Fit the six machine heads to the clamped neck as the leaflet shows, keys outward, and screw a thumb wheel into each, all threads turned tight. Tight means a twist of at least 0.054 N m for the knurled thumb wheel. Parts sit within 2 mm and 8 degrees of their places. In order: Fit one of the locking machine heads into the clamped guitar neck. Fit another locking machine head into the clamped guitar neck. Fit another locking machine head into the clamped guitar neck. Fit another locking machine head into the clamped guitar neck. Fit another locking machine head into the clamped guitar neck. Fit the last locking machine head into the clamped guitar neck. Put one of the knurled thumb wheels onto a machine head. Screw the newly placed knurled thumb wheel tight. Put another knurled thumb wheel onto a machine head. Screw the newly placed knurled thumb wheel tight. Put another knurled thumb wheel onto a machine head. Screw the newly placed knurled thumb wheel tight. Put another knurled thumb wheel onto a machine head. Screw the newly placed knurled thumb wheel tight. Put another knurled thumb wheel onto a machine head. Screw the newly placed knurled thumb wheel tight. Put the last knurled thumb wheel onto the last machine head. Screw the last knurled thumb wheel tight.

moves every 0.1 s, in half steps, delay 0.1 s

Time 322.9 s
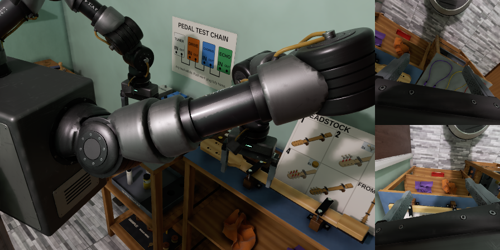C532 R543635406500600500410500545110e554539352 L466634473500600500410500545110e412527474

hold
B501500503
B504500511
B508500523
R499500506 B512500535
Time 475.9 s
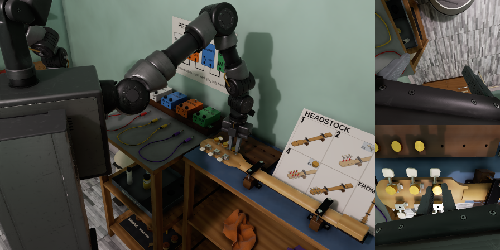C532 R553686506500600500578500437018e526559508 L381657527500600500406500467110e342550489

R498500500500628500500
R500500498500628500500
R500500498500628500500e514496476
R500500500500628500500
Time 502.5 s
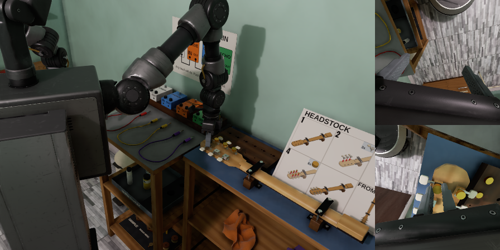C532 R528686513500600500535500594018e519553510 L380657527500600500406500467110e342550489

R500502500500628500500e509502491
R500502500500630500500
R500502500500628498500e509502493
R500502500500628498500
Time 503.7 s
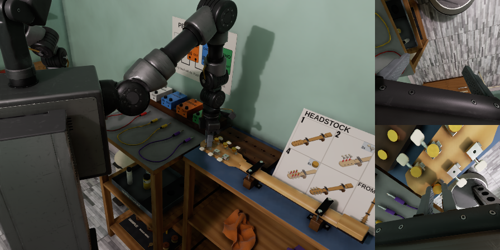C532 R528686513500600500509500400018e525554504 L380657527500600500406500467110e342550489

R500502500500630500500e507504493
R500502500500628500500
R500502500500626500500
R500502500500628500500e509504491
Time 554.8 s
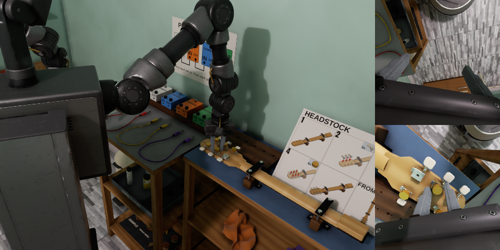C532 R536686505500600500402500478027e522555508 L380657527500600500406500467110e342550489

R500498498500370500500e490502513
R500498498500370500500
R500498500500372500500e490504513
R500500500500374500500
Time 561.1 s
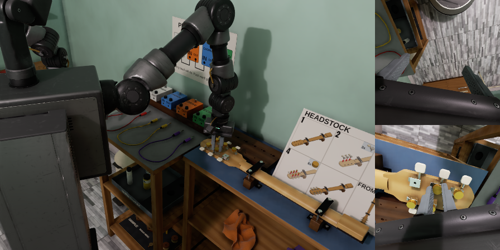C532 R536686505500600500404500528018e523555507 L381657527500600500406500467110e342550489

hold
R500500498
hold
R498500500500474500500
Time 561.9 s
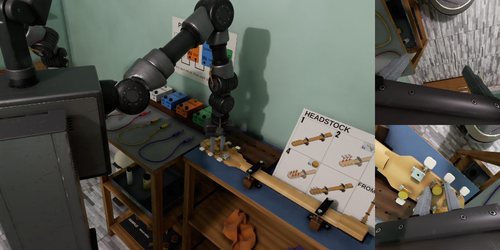C532 R536687505500600500403500476028e523555508 L380657527500600500406500467110e342550489

R500498498500376500500e490504513
R500500500500376500500
R500500500500376500500e490504513
R500500502500378500500
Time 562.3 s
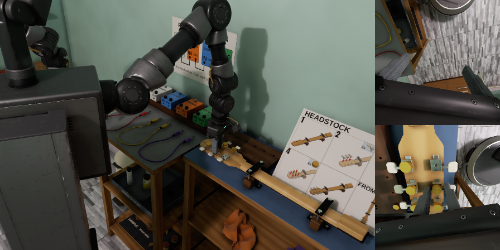C532 R536686505500600500454500411028e521556510 L381657527500600500406500467110e342550489

R500498500500376500500e490504513
R498498500500376502500
R500500498500376500500e492504511
R500500500500376500500
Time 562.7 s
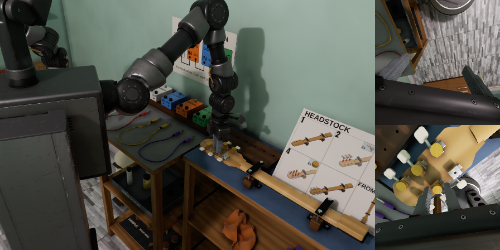C532 R536686505500600500538500407028e519556513 L380657527500600500406500467110e342550489

R500500500500378500500e490504513
R498498500500376500500
R500498500500376500500e492506511
R500498500500378500500
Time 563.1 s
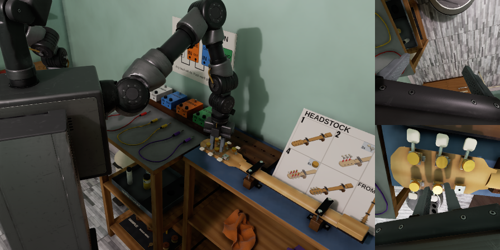C532 R536686505500600500595500469028e517557515 L381657527500600500406500467110e342550489

R500500498500376500500e492506511
R498500500500376502495
R500500500500376500500e490508513
R500500500500402500500
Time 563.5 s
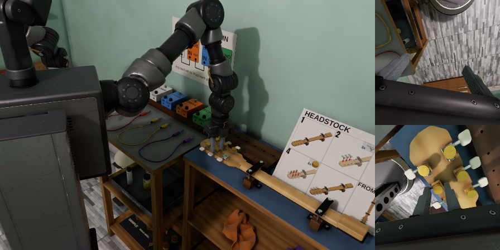C532 R536686505500600500586500552027e516558517 L381657527500600500406500467110e342550489

R500500498500448500495
hold
R500498498500500500495
hold
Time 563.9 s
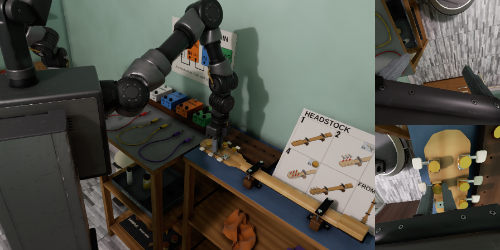C532 R536686505500600500563500577019e515559518 L381657527500600500406500467110e342550489

hold
R498500500
hold
hold
hold
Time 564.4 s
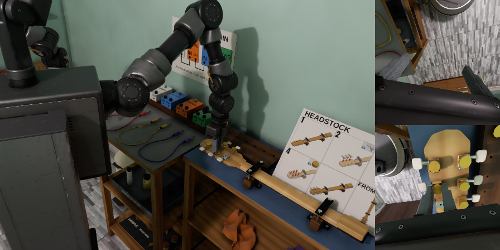C532 R536686505500600500564500577018e515559518 L381657527500600500406500467110e342550489

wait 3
R498498498
hold
hold
R498498498500548502500
R498500498500596502500e507498493
R498500498500622500500
R498500498500626500500e505496493
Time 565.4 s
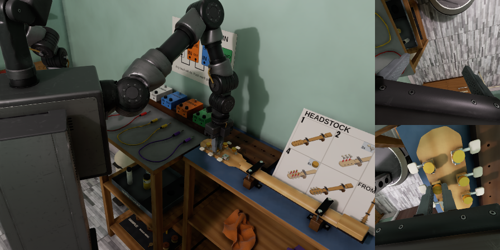C532 R536686505500600500584500554018e516558517 L381657527500600500406500467110e342550489

R498498498500626500500
R498498498500626500500e507496491
R498500498500624500500
R498500498500624500500e505496493
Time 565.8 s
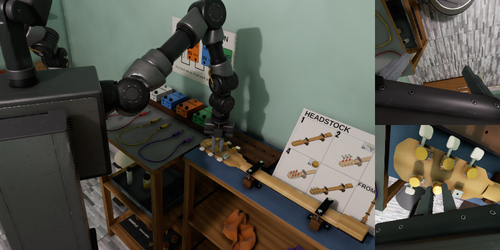C532 R536686505500600500595500470018e517557515 L381657527500600500406500467110e342550489

R498500498500626502500
R498500498498624502500e505496493
R498500498498626502500
R498500498498624500500e505496493
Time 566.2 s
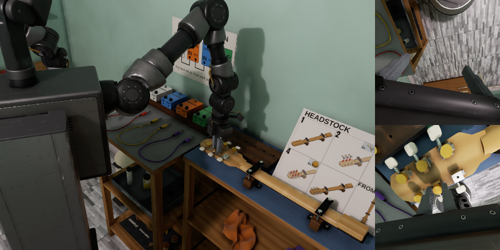C532 R536686505500600500538500408018e519556512 L381657527500600500406500467110e342550489

R498500498500624500500
R498498498500626500500e505498493
R498498498500626500500
R498500498498624500500e505498495
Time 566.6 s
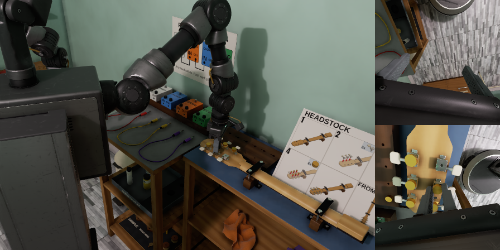C532 R536686505500600501454501411018e521556510 L381657527500600500406500467110e342550489

R498500498498624502500
R498498498500626502500e505498493
R498498498500624502500
R498498498500616500500
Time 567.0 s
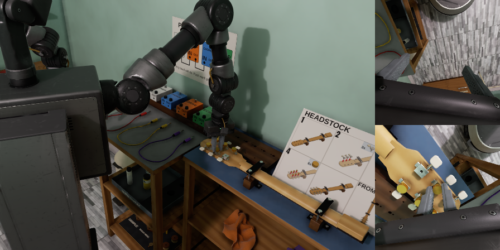C532 R536686505500600500402500478018e522555508 L381657527500600500406500467110e342550489

R496500497500576500500
R496500499500534500500
hold
R498500500500500502505
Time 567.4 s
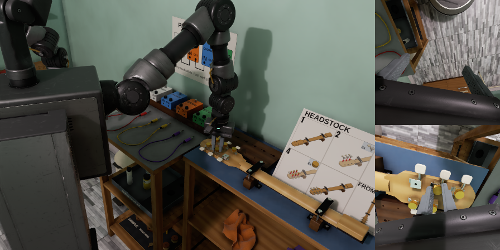C532 R536686504501600500406501533018e523555507 L381657527500600500406500467110e342550489

hold
hold
hold
hold
R498500500500538500500e497500504
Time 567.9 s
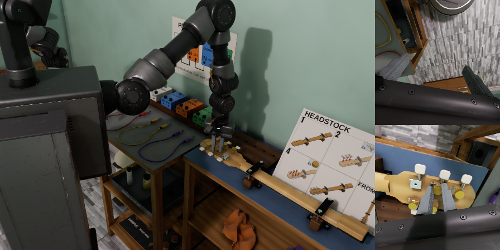C532 R536686505500600500406500533018e524555506 L381657527500600500406500467110e342550489

R498500500500570500500
R498498500500556500500
R498498500500526500500
hold
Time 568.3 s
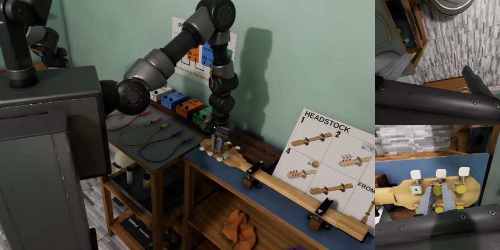C532 R536686505500600500420500560019e524555506 L381657527500600500406500467110e342550489

hold
R500498500500500500510
R500498500500500500509
hold
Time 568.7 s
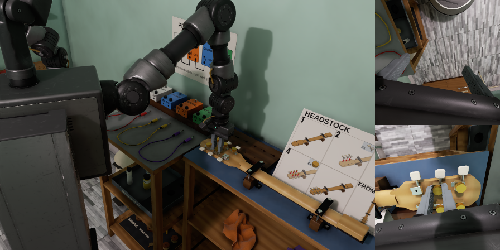C532 R536686505500600500422500562018e524554506 L381657527500600500406500467110e342550489

hold
R498500500500492500500
R500500500500456500500
R500500500500416500500e495502509
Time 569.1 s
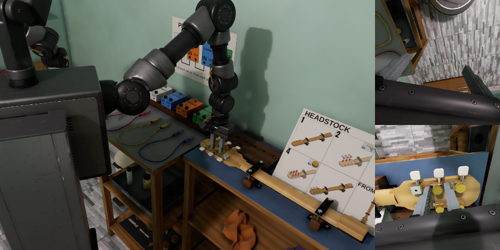C532 R536686505500600500419500558027e524554506 L380657527500600500406500467110e342550489

R500500500500392500500
R498498500500388500500e490502513
R498498500500386500500
R500498498500386500500e490502513
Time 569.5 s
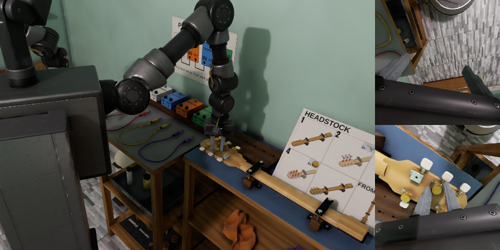C532 R536686505500600500401500489027e522555508 L381657527500600500406500467110e342550489

R500498500500388500500
R500498500500386500495e490502511
R500500502500388500500
R500500500500394500500e492504511
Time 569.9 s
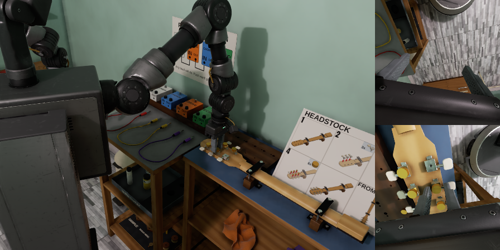C532 R536686505500600500438500422024e521555510 L381657527500600500406500467110e342550489

R500498500500432500495
R500498498500472500500
R498500500500494500495
R498500500500500500500
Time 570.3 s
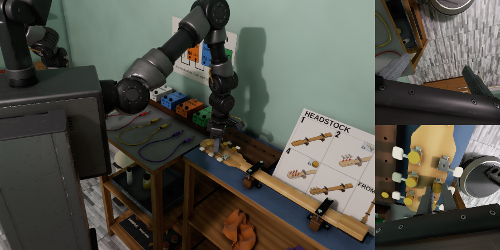C532 R536686505500600500474500404018e520555511 L380657527500600500406500467110e342550489

hold
hold
hold
R500500498500546500500
R500500498500592500500e507500491
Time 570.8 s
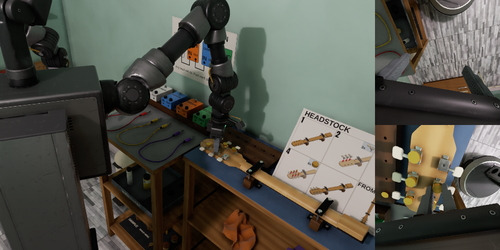C532 R536686505500600500471500404018e520555511 L381657527500600500406500467110e342550489

R500500498500616500500
R499500496500622500500e507500491
R499500496500622500500
R499500496500620502500e507500493
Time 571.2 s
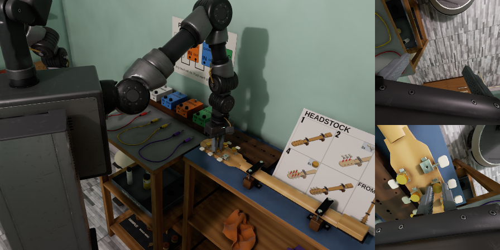C532 R536686505501600501412501453019e521555509 L381657527500600500406500467110e342550489

R497500495500620502500
R496500497500612502500
R496500499500574502500
hold
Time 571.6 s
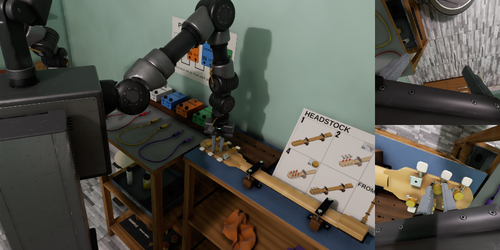C532 R536686505500600500404500529019e523554507 L381657527500600500406500467110e342550489

R498500500500506500500
hold
hold
R498500500500500500513
hold
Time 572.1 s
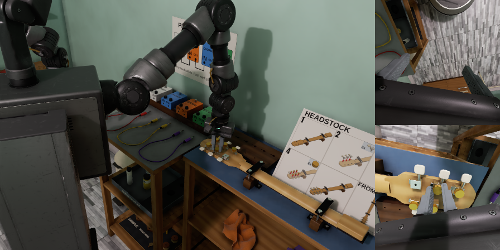C532 R536686505500600500406500535018e524554506 L381657527500600500406500467110e342550489

hold
hold
R500496500500492500500
R500490500500480500500e489494506
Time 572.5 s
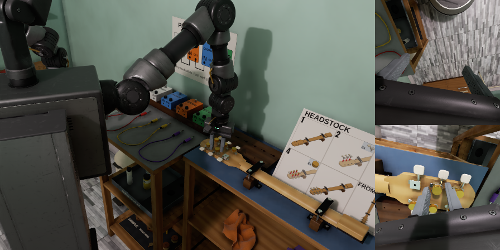C532 R536686505500600500406500535031e523554506 L380657527500600500406500467110e342550489

R501482504500458500500e481486507
R503474510500432500500e477480507
R505474523500410500500e476482509
R507482537500398500500e475490517
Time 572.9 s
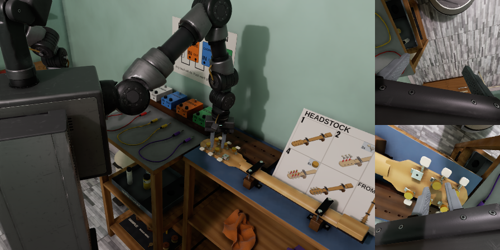C532 R536682506500600500400500500031e520552507 L381657527500600500406500467110e342550489

R511494552500392500500e476502525
R511500562500390500500e477510531
R513502565500390500500e477514533
R513502567500390500500e477518535
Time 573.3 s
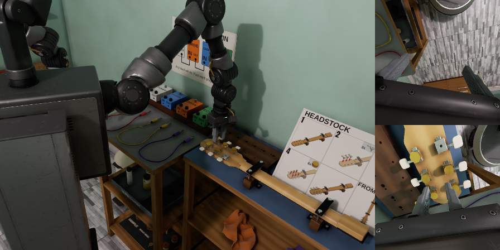C532 R538681517500600500427500432031e516552512 L381657527500600500406500467110e342550489

R513502565500390500500
R513502567500390500500e493516519
R511508564500392500500e498520516
R511518560502392500500e506526513
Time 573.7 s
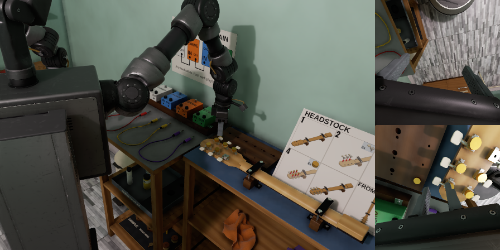C532 R541682530500600499496499400031e512555518 L380657527500600500406500467110e342550489

R511528552502398500500e508534517
R509534546502406500500e514538514
R507538533500428498500e514538512
R503538521500454500500e520534503
